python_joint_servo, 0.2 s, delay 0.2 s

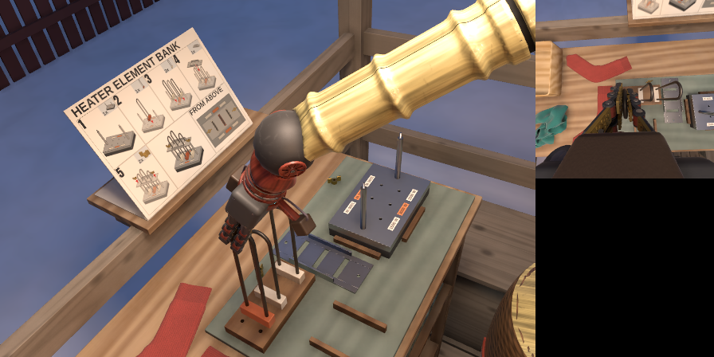R joints -18 0 23 96 -23 38 47, 646 136 319, 46 -10 -88, -23 -97 -1, 7. Torso joints 250. Camera 321 606 936, 35 -67 -66, -92 -37 -12
arm.servo_j([-0.322, 0.009, 0.397, 1.676, -0.396, 0.667, 0.822])
arm.gripper.move(0.007)
torso.move(0.250)

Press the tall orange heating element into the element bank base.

arm.servo_j([-0.283, -0.218, 0.413, 1.892, -0.376, 0.651, 0.773])
arm.gripper.move(0.000)
